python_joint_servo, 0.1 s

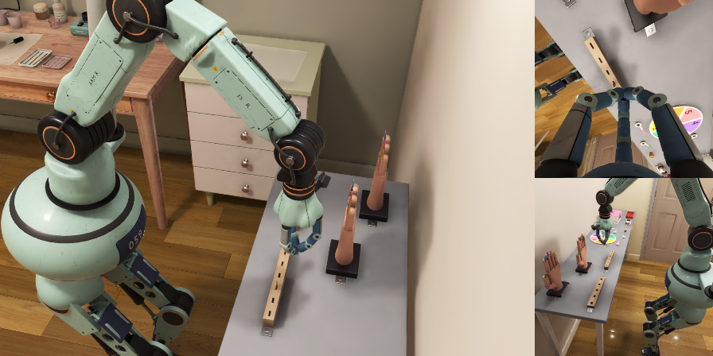R joints 8 21 103 2 46 44, 472 -69 147, 3 0 -100, 60 -80 2, 0, tips 0 -8 146, 6 3 146, -8 4 146. Torso joints 257. Base. Camera 588 -789 938, -19 74 -64, 97 25 1
arm.servo_j([0.142, 0.373, 1.791, 0.033, 0.797, 0.765])
arm.gripper.move(0.000)
arm.move_thumb(0.000, -0.008, 0.146)
arm.move_index(0.006, 0.003, 0.146)
arm.move_middle(-0.008, 0.004, 0.146)
torso.move(0.257)
base.move(0.000, 0.000, 0.000)

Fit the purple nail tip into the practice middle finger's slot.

arm.servo_j([0.099, 0.354, 1.741, 0.020, 0.859, 0.473])
arm.move_thumb(0.000, 0.000, 0.143)
arm.move_index(-0.005, -0.003, 0.139)
arm.move_middle(0.002, -0.001, 0.141)
